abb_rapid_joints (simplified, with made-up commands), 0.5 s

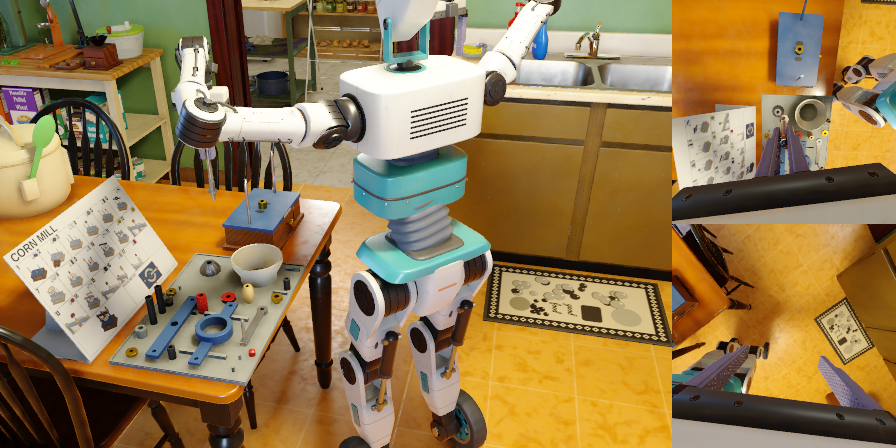R joints -9 128 32 100 -49 100 -152, 364 -355 1215, 0 0 -100, 0 -100 0, 128. L joints 36 107 -15 118 112 -103 -12, 291 445 1109, -1 1 -100, -57 -82 0, 11. Torso joints 391. Base. Camera -1163 916 1732, 76 -43 -49, -51 -86 -3
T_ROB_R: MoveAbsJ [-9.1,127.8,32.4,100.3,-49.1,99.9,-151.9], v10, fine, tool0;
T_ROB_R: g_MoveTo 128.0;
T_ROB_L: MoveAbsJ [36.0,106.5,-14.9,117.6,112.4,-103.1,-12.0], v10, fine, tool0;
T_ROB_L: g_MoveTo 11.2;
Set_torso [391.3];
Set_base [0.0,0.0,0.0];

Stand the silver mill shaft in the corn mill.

T_ROB_R: MoveAbsJ [-9.2,127.8,32.4,100.2,-49.1,99.9,-152.0], v10, fine, tool0;
T_ROB_L: MoveAbsJ [1.9,118.6,16.1,114.8,123.3,-92.8,-9.9], v300, fine, tool0;
T_ROB_L: g_MoveTo 0.4;
